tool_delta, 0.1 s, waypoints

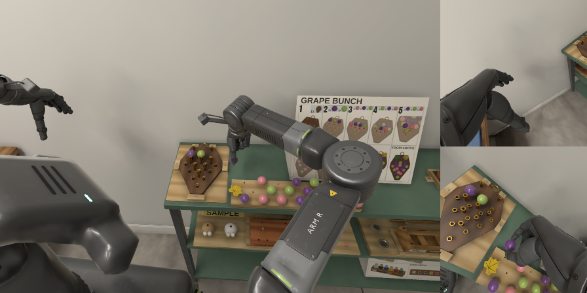R 32 605 569, -1 95 -31, 5 31 95, 13, tips 15 28 125, 15 68 125, 6 44 66, -10 41 59, -22 40 54. L -478 424 549, 0 100 0, -11 0 -99, 96, tips 15 12 123, 21 -106 124, 4 -106 125, -13 -107 122, -28 -104 102. Base. Camera 714, -2 70 72, 100 2 0

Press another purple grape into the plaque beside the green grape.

R564552483500500500487t500508498i501494499m500500500r501500500l501500501 L500500500500500500500 B500500500
